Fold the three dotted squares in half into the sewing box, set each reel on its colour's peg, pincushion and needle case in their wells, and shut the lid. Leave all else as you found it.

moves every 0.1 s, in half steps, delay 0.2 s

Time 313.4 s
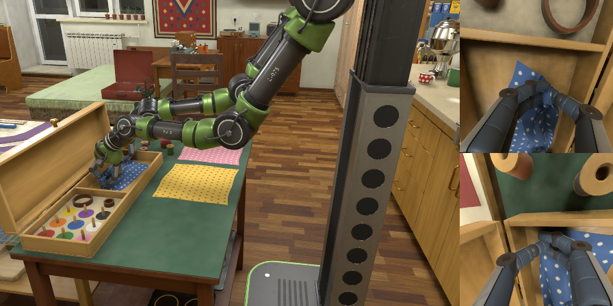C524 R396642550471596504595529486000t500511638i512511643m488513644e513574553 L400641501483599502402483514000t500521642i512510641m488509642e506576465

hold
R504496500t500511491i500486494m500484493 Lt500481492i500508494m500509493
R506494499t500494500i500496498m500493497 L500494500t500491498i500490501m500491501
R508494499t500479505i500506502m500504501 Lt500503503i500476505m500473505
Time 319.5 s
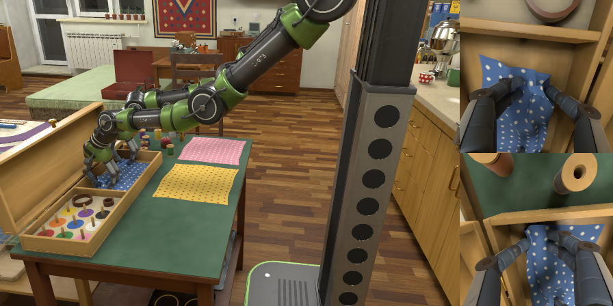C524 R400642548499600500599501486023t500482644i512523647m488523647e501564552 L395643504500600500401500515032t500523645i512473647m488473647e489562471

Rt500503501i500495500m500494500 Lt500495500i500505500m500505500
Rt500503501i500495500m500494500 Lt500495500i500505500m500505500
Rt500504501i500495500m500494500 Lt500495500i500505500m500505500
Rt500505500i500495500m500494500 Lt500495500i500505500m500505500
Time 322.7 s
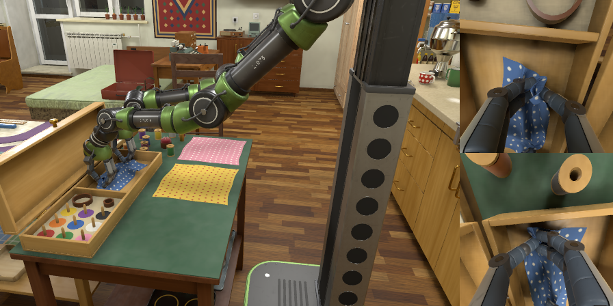C524 R401640548501600500599499486000t500496645i512507647m488504645e503566552 L396640503501600500401501515000t500507646i512492647m488493647e492565471

R518450498 L516452496
R518444496500500502500 L518444496
R522434495500500502500 L522434497500500502500
R526426495 L526424495
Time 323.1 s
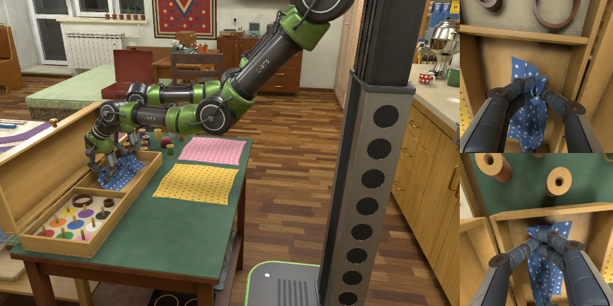C524 R403634548500600500599500486000t500496645i512507647m488504645e506569552 L397634503500600500401500514000t500507646i512492647m488493647e495568469

R531418492500500502500 L530418494500500502500
R533416492500500502500 L532416494500500502500
R535420492 L533420494500500502500
R537428491500500502500t500529480m500484491 L537428493500500502500
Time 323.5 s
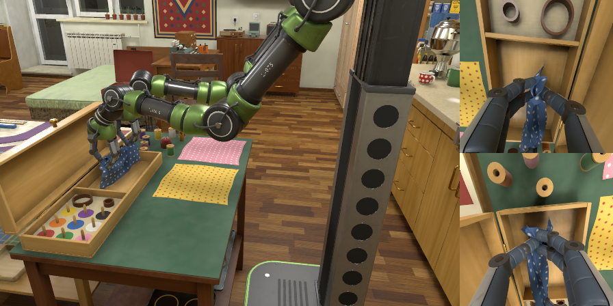C524 R407621547498600500599502486000t500496645i512507647m488504645e511572552 L401621502498600500401498514000t500507646i512492647m488493647e500572468

R539444491 L537442491
R541458491500500502500 L539458491500500502500
R543472491 L541474491
R549484490500500502500 L547484492500500502500
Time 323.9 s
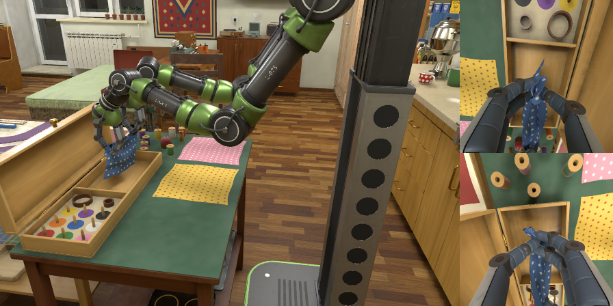C524 R413610545497600500599503486000t500497645i512508647m488500643e515575552 L407610501497600501401497515000t500507646i512492647m488493647e504574467

R555490489 L553492491
R559496489500500502500 L559494489500500502500
R563496488500500502500 L561496488500500502500
R563496488 L563496488500500502500
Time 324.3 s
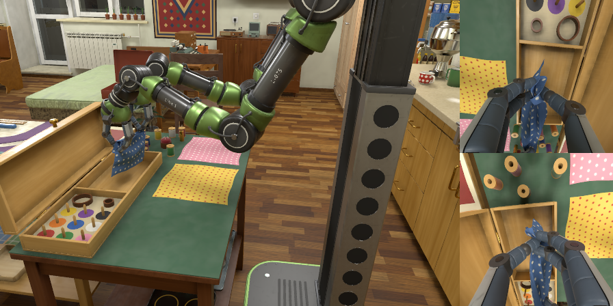C524 R422607544495600500599505486000t500497645i512508647m488500643e524580552 L416607499495600501401495514000t500507646i512492647m488493647e512579464

R561496488500500502500 L561496488500500502500
R557498491502500502500 L557498489
R549498492 L547498490500500502500
R539498493 L537498493
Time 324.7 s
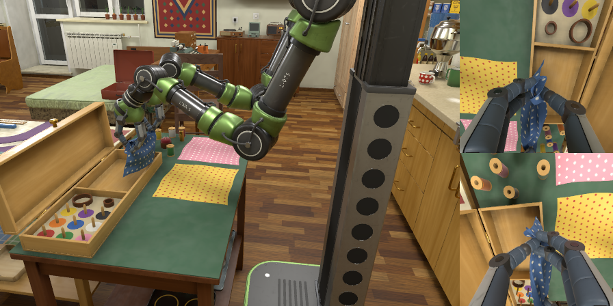C524 R432606542493600501599507486000t500497645i512507647m488500643e533583552 L426606498494600501401494514000t500507646i512492647m488493647e521583461

R524498495500500500500 L524498495
hold
L504498500
hold
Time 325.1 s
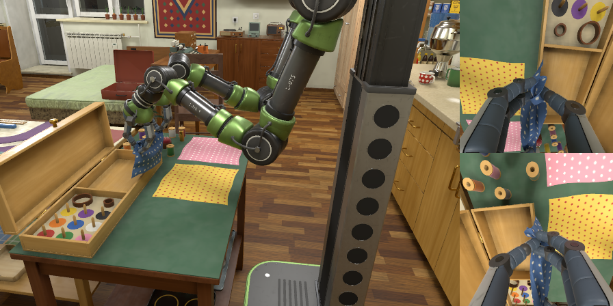C524 R437606541493600501599507486000t500497645i512507647m488500643e537585552 L431606497493600501401493514000t500507646i512492647m488493647e525585460

hold
hold
hold
hold
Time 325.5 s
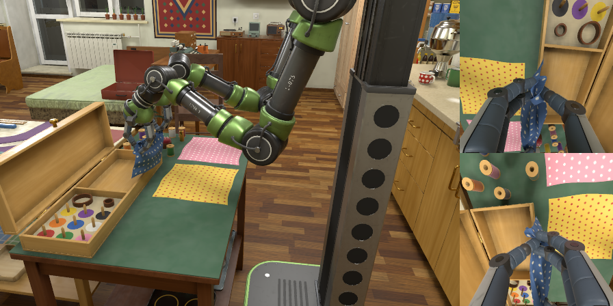C524 R437606541493600501599507486000t500497645i512508647m488500643e537585552 L431606497493600501401493514000t500507646i512492647m488493647e525585460

hold
hold
hold
hold
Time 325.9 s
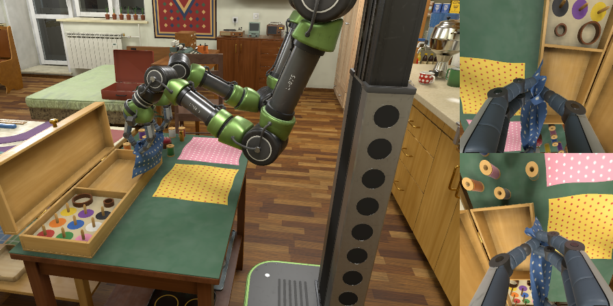C524 R437606541493600501599507486000t500497645i512508647m488500643e537585552 L431606497493600501401493514000t500507646i512492647m488493647e525585460

hold
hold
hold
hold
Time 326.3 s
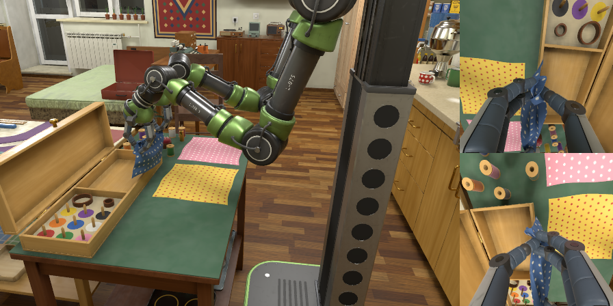C524 R437606541493600501599507486000t500497645i512508647m488500643e537585552 L431606497493600501401493514000t500507646i512492647m488493647e525585460

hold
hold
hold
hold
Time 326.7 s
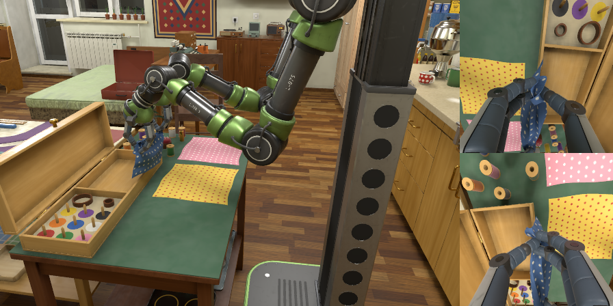C524 R437606541493600501599507486000t500497645i512508647m488500643e537585552 L431606497493600501401493514000t500507646i512492647m488493647e525585460

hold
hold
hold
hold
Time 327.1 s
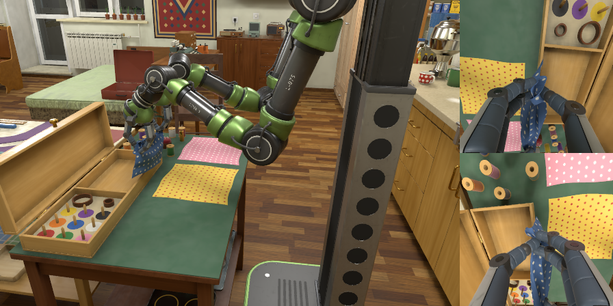C524 R437606541493600501599507486000t500497645i512508647m488500643e537585552 L431606497493600501401493514000t500507646i512492647m488493647e525585460

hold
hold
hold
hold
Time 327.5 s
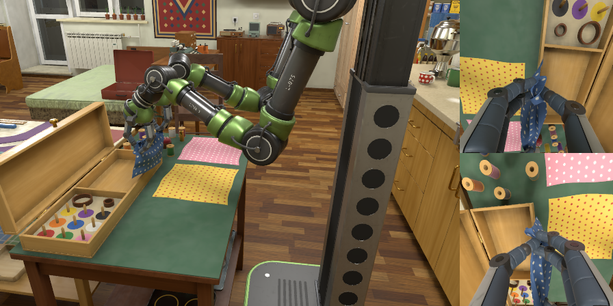C524 R437606541493600501599507486000t500497645i512508647m488500643e537585552 L431606497493600501401493514000t500507646i512492647m488493647e525585460

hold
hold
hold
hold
